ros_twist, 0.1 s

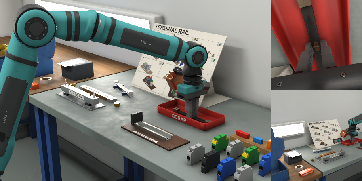R 505 -612 17, 0 0 -100, -84 55 0, 17. Camera -1008 -910 635, 90 30 -32, 31 -95 -3

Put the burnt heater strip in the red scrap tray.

twist: {linear: {x: 0.000, y: 0.000, z: 0.000}, angular: {x: 0.00, y: 0.00, z: 0.00}}
gripper: {position: 0.032}
